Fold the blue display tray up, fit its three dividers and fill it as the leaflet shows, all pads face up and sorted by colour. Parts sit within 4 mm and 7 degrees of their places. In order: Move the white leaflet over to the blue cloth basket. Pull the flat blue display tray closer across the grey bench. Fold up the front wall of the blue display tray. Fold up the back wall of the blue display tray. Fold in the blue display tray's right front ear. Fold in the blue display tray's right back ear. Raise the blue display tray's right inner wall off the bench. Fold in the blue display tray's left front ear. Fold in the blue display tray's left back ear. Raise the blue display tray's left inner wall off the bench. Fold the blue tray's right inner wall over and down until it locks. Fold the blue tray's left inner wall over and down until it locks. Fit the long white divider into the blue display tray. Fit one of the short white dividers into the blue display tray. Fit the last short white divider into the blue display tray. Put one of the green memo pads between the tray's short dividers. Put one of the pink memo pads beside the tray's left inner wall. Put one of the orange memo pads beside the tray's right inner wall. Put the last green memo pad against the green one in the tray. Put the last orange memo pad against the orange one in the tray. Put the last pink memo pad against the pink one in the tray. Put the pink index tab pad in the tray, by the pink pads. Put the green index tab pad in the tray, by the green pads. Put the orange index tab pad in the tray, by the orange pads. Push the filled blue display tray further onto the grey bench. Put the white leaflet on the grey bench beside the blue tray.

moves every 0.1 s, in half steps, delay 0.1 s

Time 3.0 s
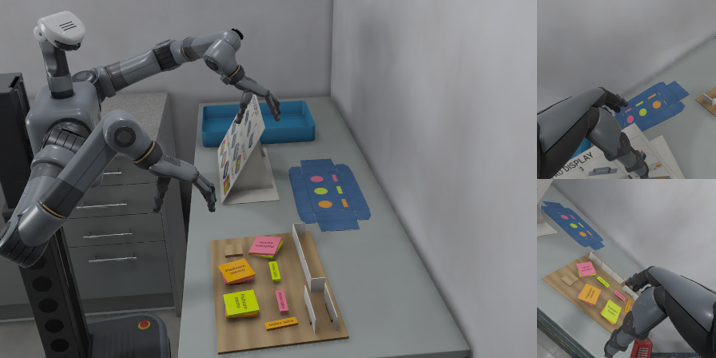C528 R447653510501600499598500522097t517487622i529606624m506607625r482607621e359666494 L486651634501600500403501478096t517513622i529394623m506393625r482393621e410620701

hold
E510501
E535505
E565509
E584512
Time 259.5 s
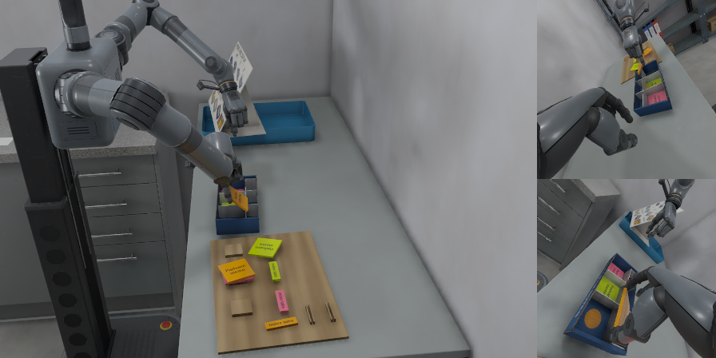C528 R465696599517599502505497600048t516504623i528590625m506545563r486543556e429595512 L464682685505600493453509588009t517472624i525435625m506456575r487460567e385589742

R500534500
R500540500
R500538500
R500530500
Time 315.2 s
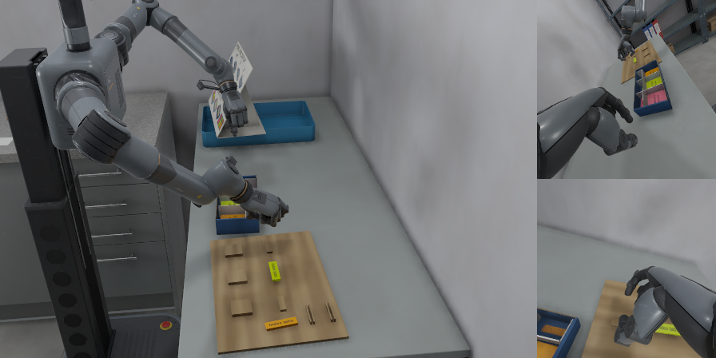C528 R493700561499592540599505491022t517520608i526572609m506544575r487540566e410604498 L464682685505600493453509588009t517472624i525435625m506456575r487460567e386589742

R517520403508498502500
R515528411506498500500
R513534416506498500500
R514534422506498502500
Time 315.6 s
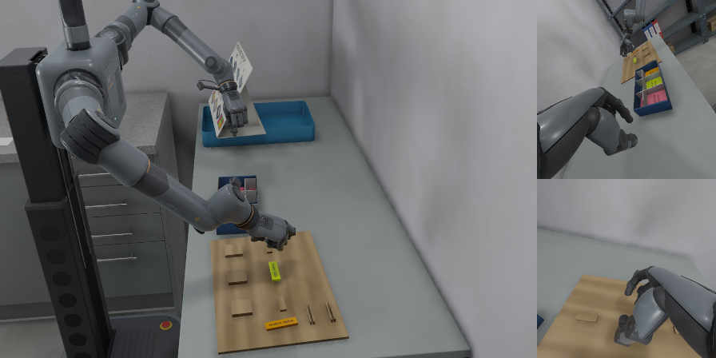C528 R497705540497590544600507493022t517520608i526572609m506544575r487540566e407607497 L464682685505600493453509588009t517472624i525435625m506456575r487460567e386589742

R510526440506500502500
R507516462
R503508482
hold
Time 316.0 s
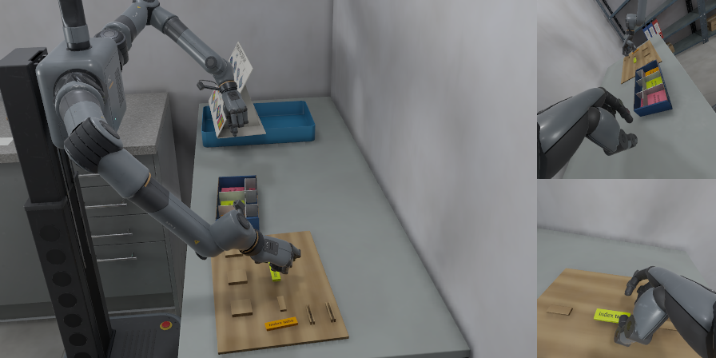C528 R498710528496588548600508494022t517520608i526572609m506544575r487540566e408610497 L465682685505600493453509588009t517472624i525435625m506456575r487460567e386589742

hold
hold
R498520498
R498538498502500498500
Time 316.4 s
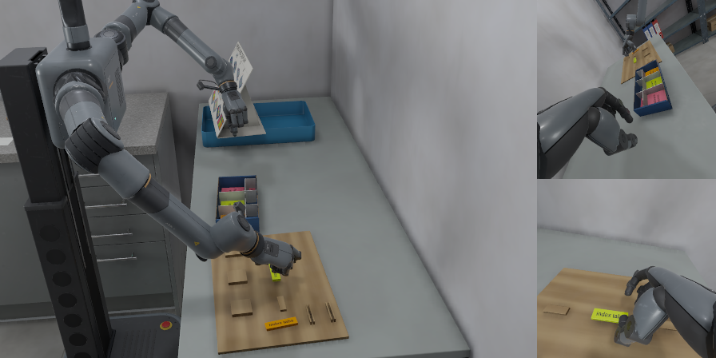C528 R499710528496588547600508494022t517520608i526572609m506544575r487540566e409611497 L464682685505600493453509588009t517472624i525435625m506456575r487460567e386589742

R498540500
R498534500
R498530502
R500524500
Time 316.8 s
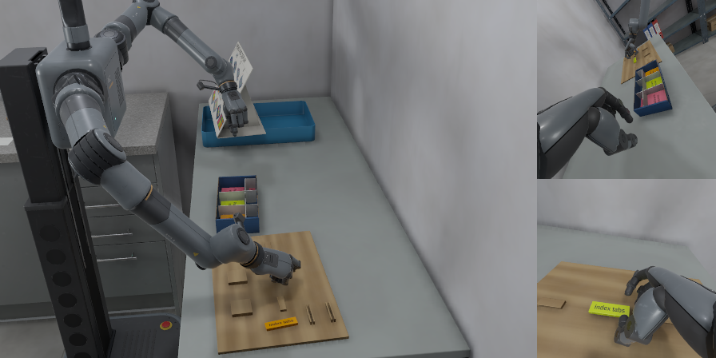C528 R498719528497587548600507494022t517520608i526572609m506544575r487540566e409619498 L465682685505600493453509588009t517472624i525435625m506456575r487460567e386589742

R500522500
R500520500
R498514500
hold
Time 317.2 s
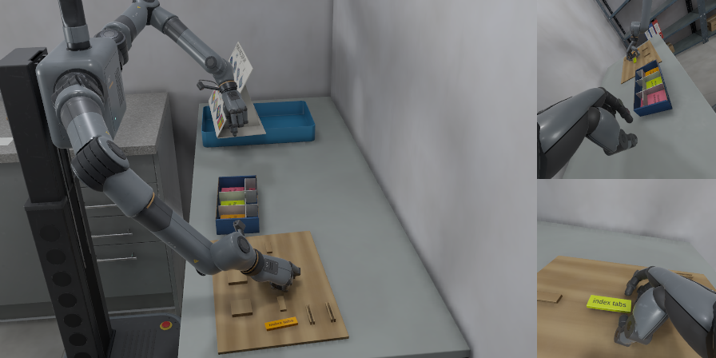C528 R498724528497588548600507494022t517520608i526572609m506544575r487540566e409622499 L465682685505600493453509588009t517472624i525435625m506456575r487460567e386589742

hold
hold
R500498502t500506500i499495500
R502498502
R502498502i499495500
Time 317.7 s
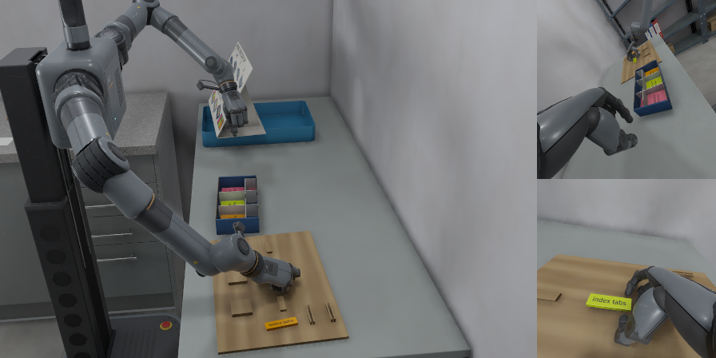C528 R498724528497588548600507494018t517523608i526570609m506544575r487540566e409622499 L464682685505600493453509588009t517472624i525435625m506456575r487460567e386589742

Ri499495500
Ri499495500
Rt500501500i500495500
Rt500502500i500495500
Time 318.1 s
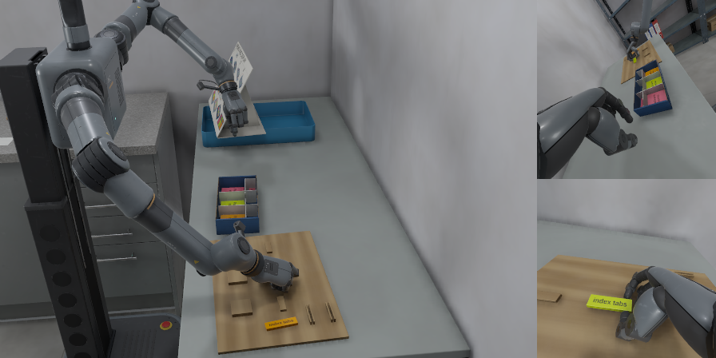C528 R498723528497588548600507494011t517527608i525564609m506544575r487540566e409622499 L465682685505600493453509588009t517472624i525435625m506456575r487460567e386589742

Rt500503500i500495500
Rt500500499i500499499
Rt501502498i500497498m500500498r500500499
Rt501505497i500495496m500500497r500500497
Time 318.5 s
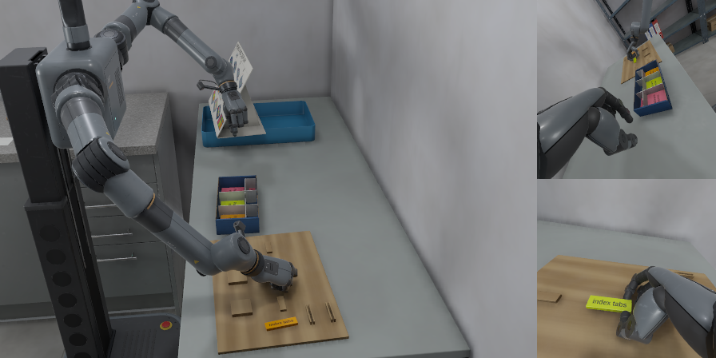C528 R498723528497588548600507494010t517527608i525561609m506544575r487540566e409622499 L465682685505600493453509588009t517472624i525435625m506456575r487460567e386589742

Rt501506498
R500498500t500506498i499494497m500500497r500500497
R500488500m500500497r500500497
R498472502m500500497r500500497
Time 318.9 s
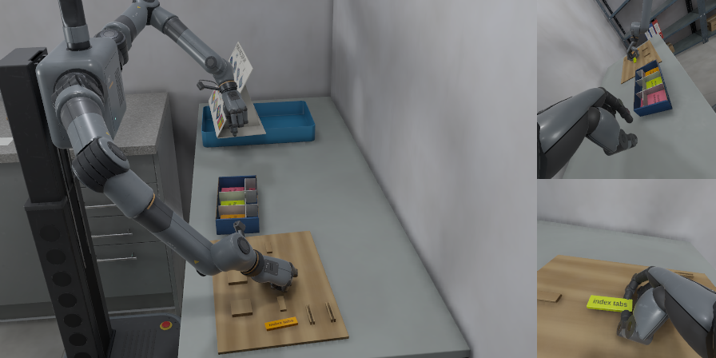C528 R498723528497588548600507494008t517528607i525561608m506544571r487540563e409621498 L465682685505600493453509588009t517472624i525435625m506456575r487460567e386589742

R496450510498500500500t502505498m500500497r500500497
R495434524494500500500
R491426548486500498500m500500497r500501497
R486430572478500497500
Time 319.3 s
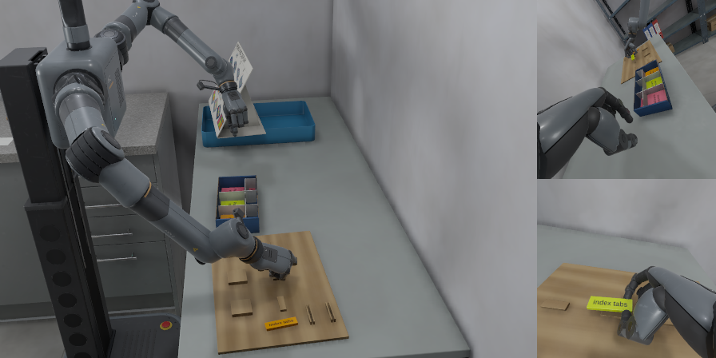C528 R498711532497589545600506493008t517529607i525561608m506544568r487540559e407610496 L465682685505600493453509588009t517472624i525435625m506456575r487460567e386589742

R485436591474502497500m500500497
R481448597472502497500m500500497r500501499
R479470603470502499500e535480517
R479490607470502499500e555502526
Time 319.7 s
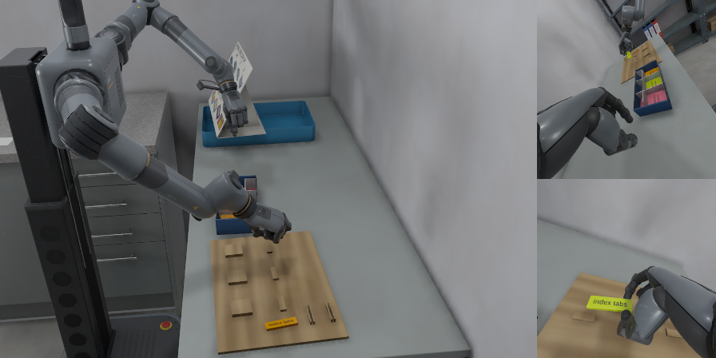C528 R494699551501597526600502491008t517529607i525561608m506544564r487541557e410601498 L464683685505600493453509588009t517472624i525435625m506456575r487460567e386589742

R479498611468500497500e569516534
R479500611466500497500
R479500613466502497500
R479502611468502497500
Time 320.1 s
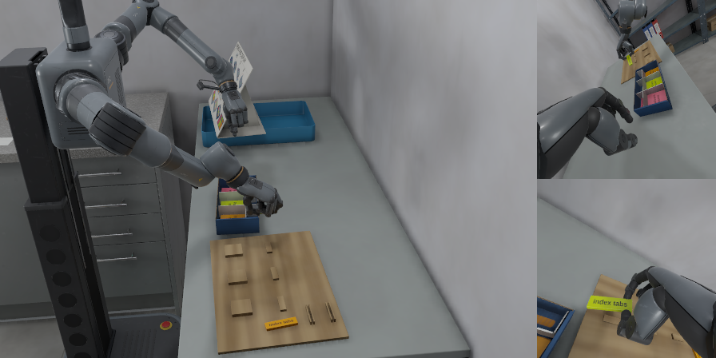C528 R490698574503600502599497490008t517529607i525561608m506544563r487542557e427607509 L465682685505600493453509588009t517472624i525435625m506456575r487460567e385589742

R479502611468502497500e593534599
R479500609466502497500e590530619
R479500607468502497500e574532624
R481498601470502497500e556532624
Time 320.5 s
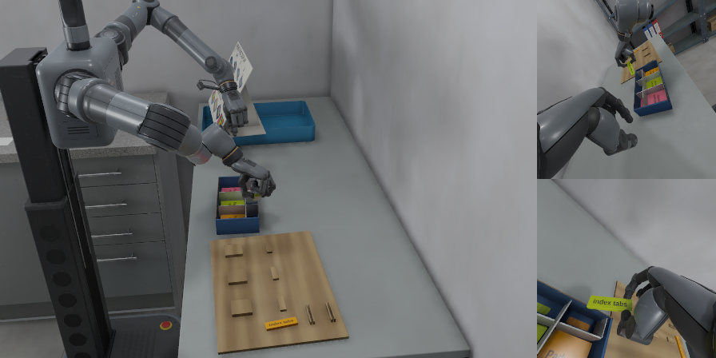C528 R485698598506597478599492490008t517529607i525561608m506544563r487542557e446614533 L465683685505600493453509588009t517472624i525435625m506456575r487460567e385589742

R481496595472502497500e542524627
R483496587474502497500
R486496568480502499500
R489496548486500498500
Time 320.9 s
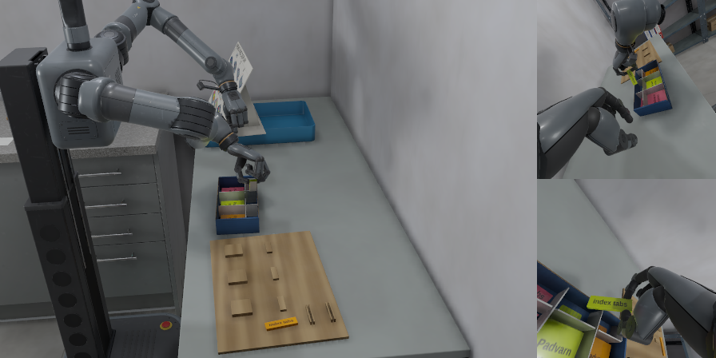C528 R481697617507591459599488490008t517529607i525561608m506544563r487542557e452619557 L465683685505600493453509588009t517472624i525435625m506456575r487460567e385589742

R495498524
hold
hold
hold
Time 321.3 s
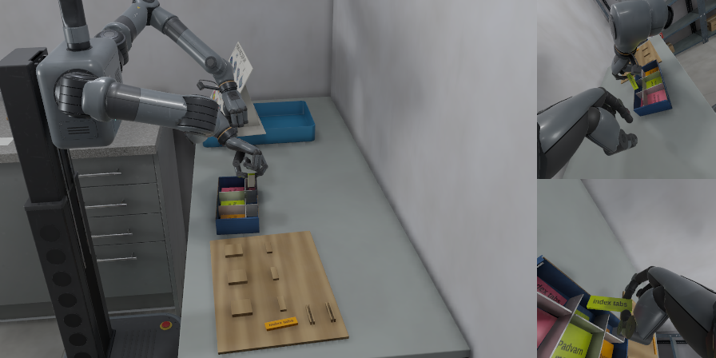C528 R480697621508589454599487491008t517529607i525561608m506544563r487542557e452620562 L464682685505600493453509588009t517472624i525435625m506456575r487460567e385589742

R500508494500500496500
R498516488498502494500
R498524490498502496500
R500532496
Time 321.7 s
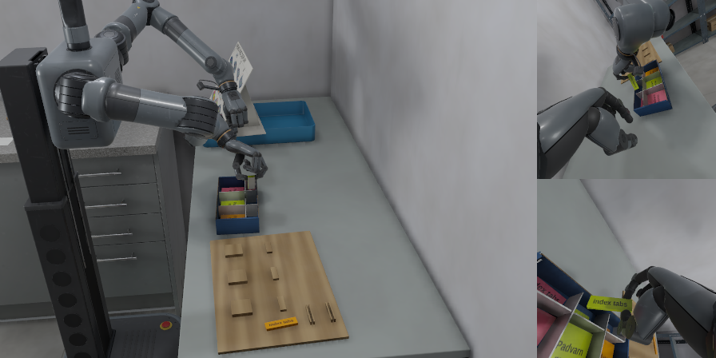C528 R480699620510588454598484490008t517529607i525561608m506544563r487542557e452622562 L465683685505600493453509588009t517472624i525435625m506456575r487460567e385589742

R500534498
R500534500e496514508
R500532500e498508512
R498528502e496514508
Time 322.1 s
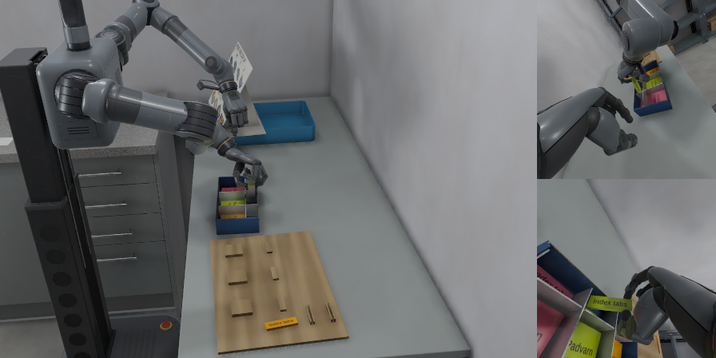C528 R480707620510588453598484490008t517529607i525561608m506544563r487542557e451625564 L465682685505600493453509588009t517472624i525435625m506456575r487460567e385589742

R500518502e496514504
R498512504e498508506
R500510504e498506506
R500510504e498504506
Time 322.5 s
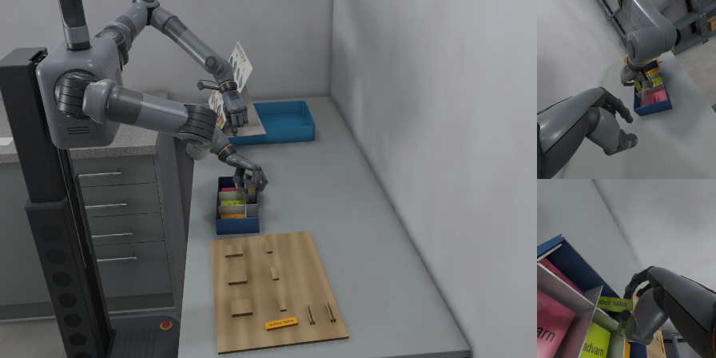C528 R480711620510588454598484490008t517529607i525561608m506544563r487542557e450628565 L464683685505600493453509588009t517472624i525435625m506456575r487460567e385589742

hold
hold
hold
R500500502
hold
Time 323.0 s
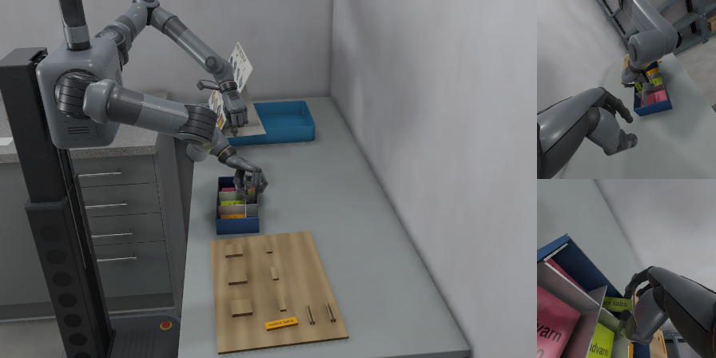C528 R480712621510588454598484490008t517529607i525561608m506544563r487542557e450628566 L465682685505600493453509588009t517472624i525435625m506456575r487460567e385589742

R498500502
hold
hold
hold
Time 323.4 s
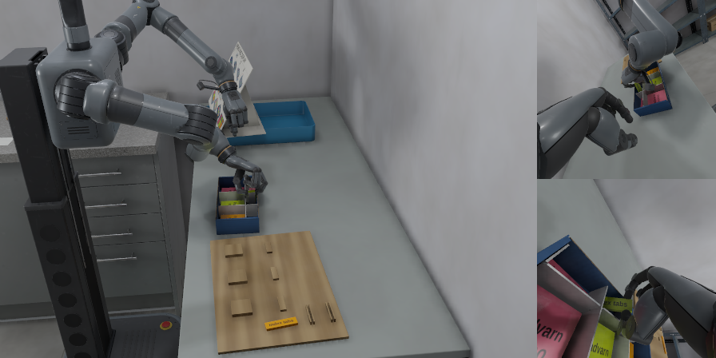C528 R480712621510588454598484490008t517529607i525561608m506544563r487542557e450628566 L464682685505600493453509588009t517472624i525435625m506456575r487460567e385589742

Rt501503499i500497499
Rt501500500i500499500
Rt500499500i500501500
Rt500498500i500501500
Rt500497500i500502500
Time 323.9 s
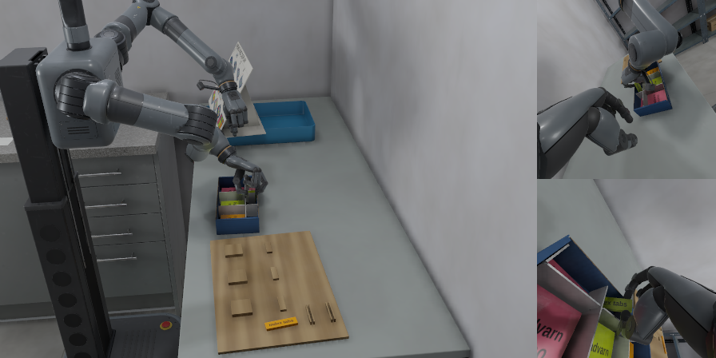C528 R480712621510588454598484490010t517527608i525563609m506544563r487542557e450628566 L465682685505600493453509588009t517472624i525435625m506456575r487460567e385589742

Rt500497500i500503500
Rt500495500i501506500m500499504r500499504
Rt500498500m500500506r500499505
Rm500500506r500498506
